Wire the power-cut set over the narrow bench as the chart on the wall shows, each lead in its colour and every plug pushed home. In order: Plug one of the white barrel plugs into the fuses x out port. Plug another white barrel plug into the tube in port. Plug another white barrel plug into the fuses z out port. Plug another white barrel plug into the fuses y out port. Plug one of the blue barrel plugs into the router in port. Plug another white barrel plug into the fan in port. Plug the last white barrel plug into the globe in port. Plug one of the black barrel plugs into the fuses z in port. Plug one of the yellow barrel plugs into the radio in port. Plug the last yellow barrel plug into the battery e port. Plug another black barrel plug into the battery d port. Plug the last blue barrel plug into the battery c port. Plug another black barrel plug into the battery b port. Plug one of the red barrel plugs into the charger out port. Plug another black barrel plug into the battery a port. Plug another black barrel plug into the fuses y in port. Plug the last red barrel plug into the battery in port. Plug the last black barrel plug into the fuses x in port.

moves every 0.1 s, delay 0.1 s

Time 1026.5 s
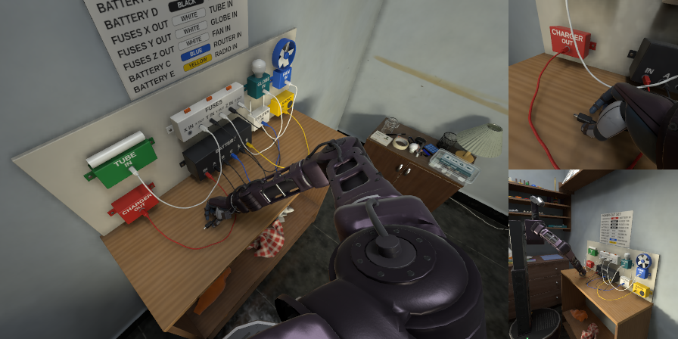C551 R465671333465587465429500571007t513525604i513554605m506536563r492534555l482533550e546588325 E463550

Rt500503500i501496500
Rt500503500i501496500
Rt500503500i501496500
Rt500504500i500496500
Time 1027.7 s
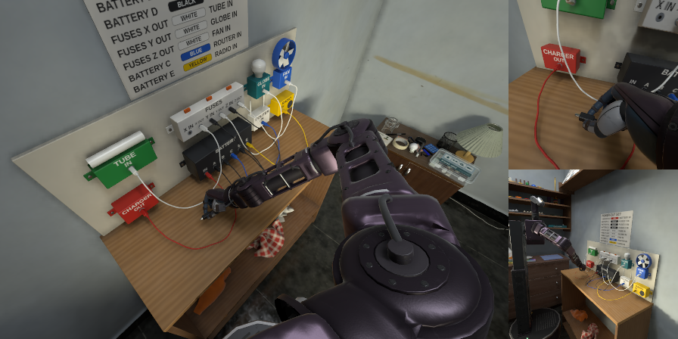C551 R466651334457585471446502584002t513528604i514549605m506537558r492534552l483533547e553574329 E463550

R513456506496525501500t501508498i501492497r500500498
R516461509496525501500t501509497i501491497m500500497r500500498l500500498
R519464511496525501500t501510497i501490497r500501498l500501498
R520468512496524501500m500500498
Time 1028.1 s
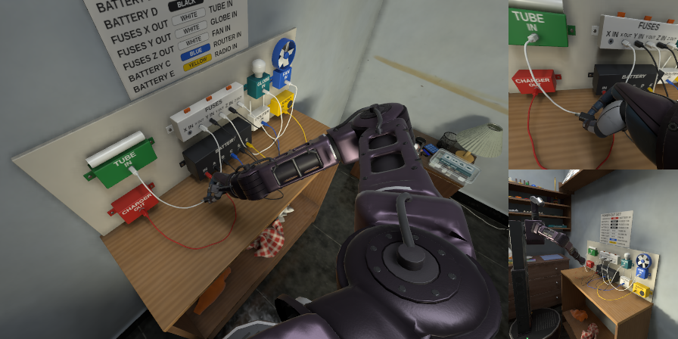C551 R472632338447583484482507598001t513529604i513549605m506537554r492534549l482533544e561567328 E463550

R522471514496525501500t501510497m500501498e514485496
R520472519496525500500r499501499l500501499
R515474524496525500500
R505478530496525501500
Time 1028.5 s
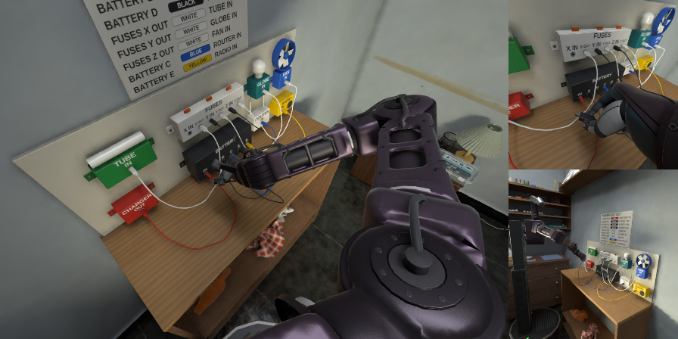C551 R480621346443582498516513598002t513529604i513549605m506538553r491535548l482535543e565562327 E463550

R493483535496525501500
R480489537496525500500i502490496r500501499
R469495537497525500500t501509497i502491496e450501518
R465499534497522500500t501510497i502490496
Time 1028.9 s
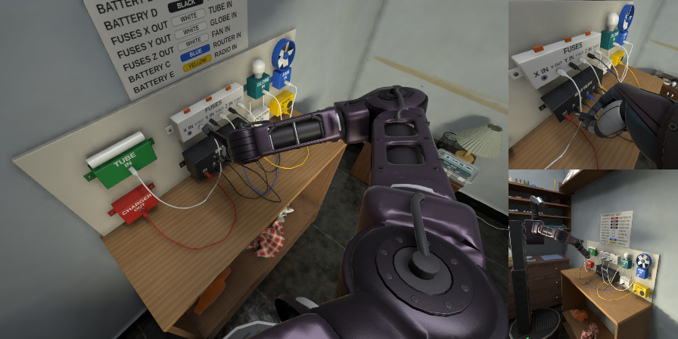C551 R474617361445582513548519586002t513529604i514548605m506538553r491536547l482535543e552562332 E463550

R465501531498518500500
R470502526499513500500
R476503520500507500500
R484502513500503500500
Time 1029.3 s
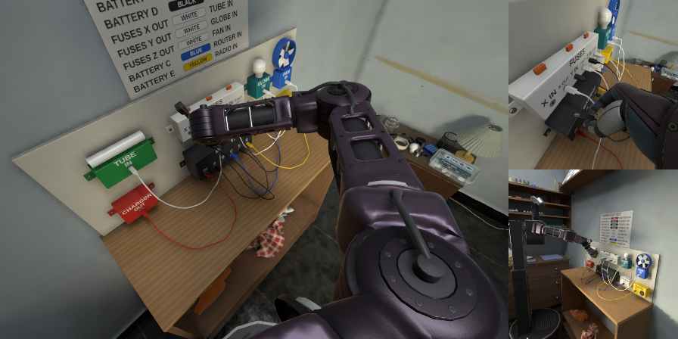C551 R463617371448583521563521575002t513529604i514548605m506538553r491536547l482535543e535563334 E463550

hold
Rt502509497i501492497
R500499499t501505499i500495499
R500499499t501504499i500497499m500500502r500500501l500500501
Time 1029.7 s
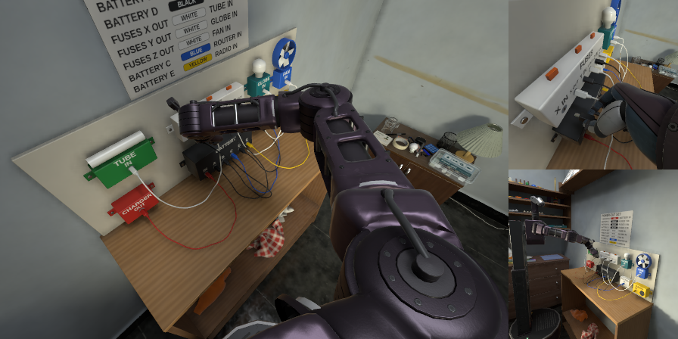C551 R460618374448583521564521574002t513529604i514549605m506538553r491536547l482535543e532564334 E463550

Ri500496499r500500502l500500502
Rm500499503
R496499501500502500500l501499501e493494501
R490498505500505500500e484491501
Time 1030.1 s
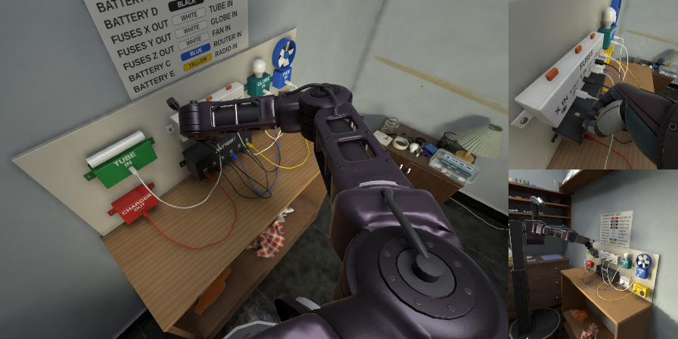C551 R460618374448583521564521574002t513528604i513550605m506537555r491536549l482535544e532563334 E463550

R487498507500505500500e480491501
R490498506
R494499504
R495498503
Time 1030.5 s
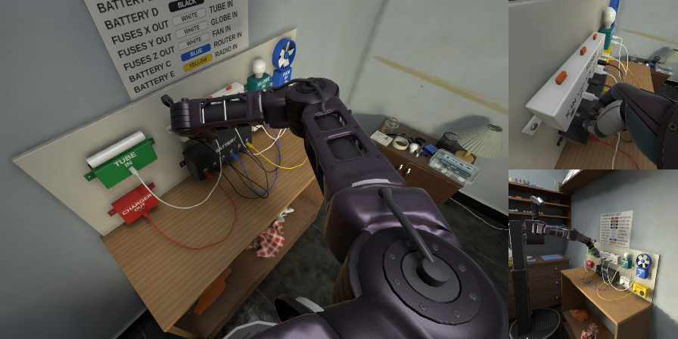C551 R456617377449583524568521570002t513528604i513550605m506537556r491536549l482534545e526561334 E463550

R496499502501501500500
hold
Ri501494498r500499501l500500501
Rt501505499i501493498
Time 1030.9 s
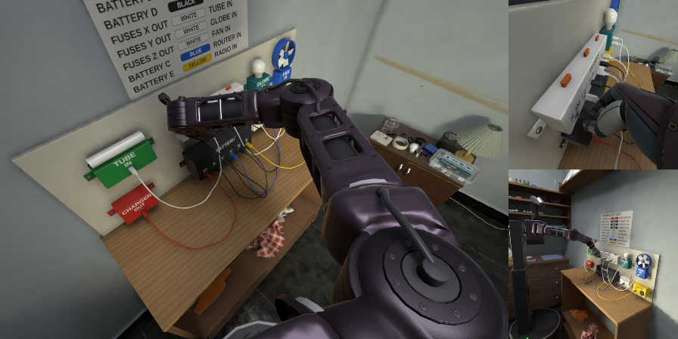C551 R455617378450583525568521570002t512529604i513550605m506537556r491535549l482534545e524561334 E463550

Rt501507498i501492497m500501499r500500499l500501500
Rt502508498i502491497m500501498l500501499
Rt502512496i502487495
Rt504523490i504478489
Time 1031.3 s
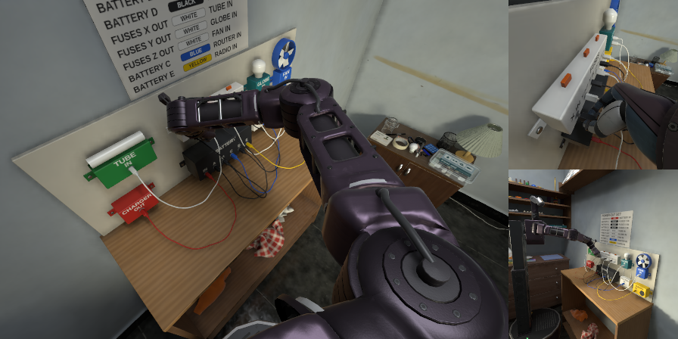C551 R455617378450583525568521570002t512529604i514549605m506538554r492535549l482535544e524561334 E463550

R498499500500501500500t505531484i506470482l500500499
R496498500499504499500t505531484r500501499
R493498500499506499500i506470482m500500499e486496499
R492498500499508499500i506469481e482494499
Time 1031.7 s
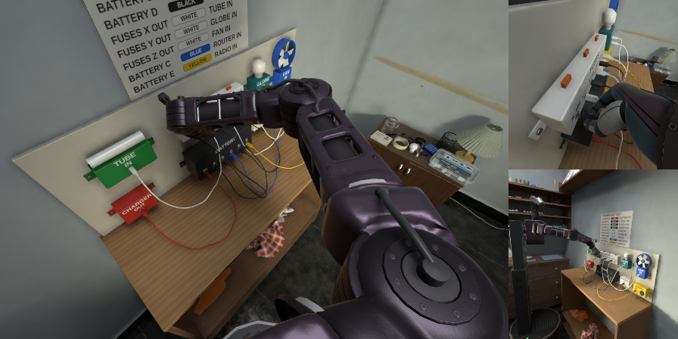C551 R454617378452584526572521566000t511531603i514549605m506538554r492536548l482535543e521561334 E463550

R492499501499507499500t507529484r500500499e484494498
R492499502e486495499
R491499503500502500500e488496499
R490500503e490497499
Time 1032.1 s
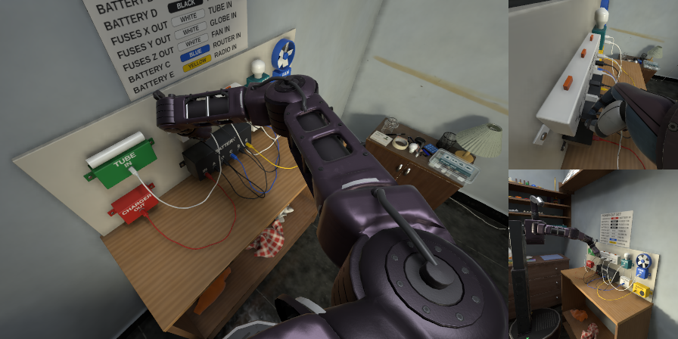C551 R453617379455584528576520561000t510532603i513549605m506538553r492536547l481535543e516559334 E463550

R489500503e492495498
R489500503
Rt511527486l500500499
hold
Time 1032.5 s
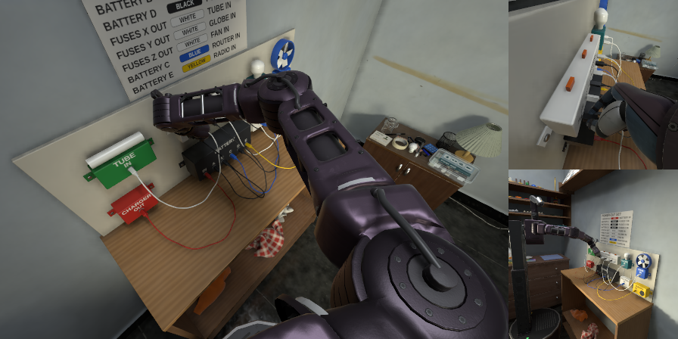C550 R451617379455585529577520560000t508533602i513550605m506538553r492536547l481535543e513558333 E463550

hold
R496501500500493501500t511520491i505474487
R501501499500487501500t512514495i504480491
R503502499500486500500t511510497i503484494
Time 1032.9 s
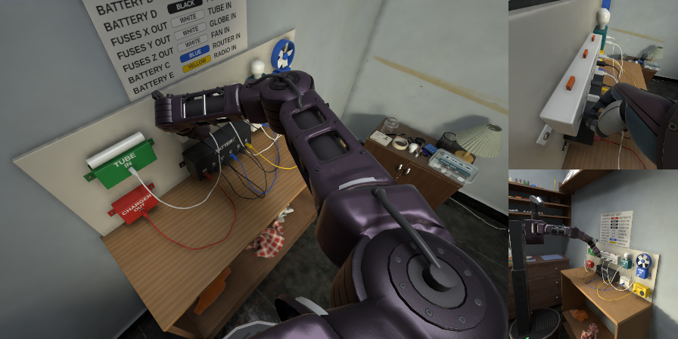C551 R453618379452584524571521568000t511531603i513550605m506538553r492536547l481535542e518558334 E463550

R504501498500488500500t508508498i502487496
R503500498500493500500t506507498i502490497
Rt504506498i501492497
Rt502506498i501493497
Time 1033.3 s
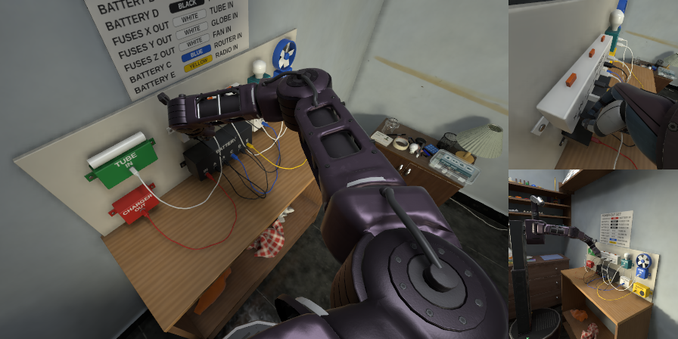C551 R455618378450584520565520573002t514528604i514549605m506538553r492536547l481535542e523557334 E463550

Rt500503499i500496499m500500501r500500501l501500501
Ri500497499m499499502r500499502l501500502
Rm499499503r500499503l501499503
hold
hold
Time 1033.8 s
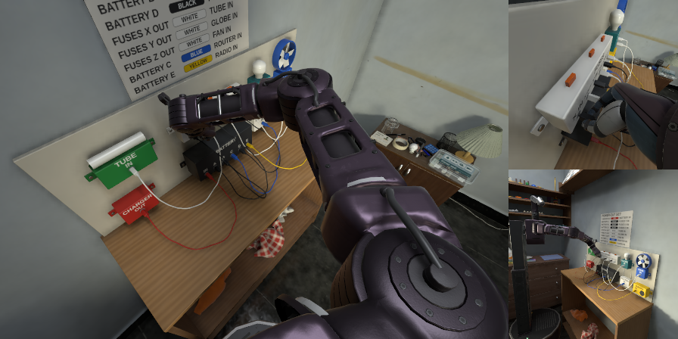C551 R455618378450584520565521573002t514528604i514549605m505537555r492535549l482534545e523557334 E463550

hold
R501499498
hold
hold
